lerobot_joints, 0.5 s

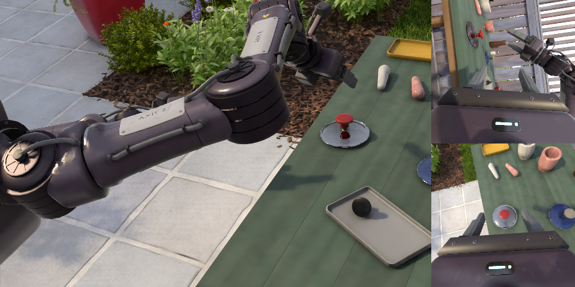R joints 116 58 -118 84 -51 -11 -55, 692 -408 993, 67 -13 -73, -19 -98 0, 80. L joints 41 11 -66 87 -2 -4 -61, 548 -238 949, 48 -88 1, -20 -9 98, 70. Torso joints 652. Camera -381 -838 1662, 67 47 -57, 49 -86 -13
{"right_j1.pos": 116.5, "right_j2.pos": 57.7, "right_j3.pos": -118.4, "right_j4.pos": 83.5, "right_j5.pos": -50.9, "right_j6.pos": -11.1, "right_j7.pos": -55.1, "right_grip.pos": 73, "left_j1.pos": 41.0, "left_j2.pos": 10.7, "left_j3.pos": -66.4, "left_j4.pos": 86.6, "left_j5.pos": -1.5, "left_j6.pos": -4.1, "left_j7.pos": -61.3, "left_grip.pos": 63, "t1.pos": 652.2}

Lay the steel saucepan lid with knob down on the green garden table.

{"done": true}
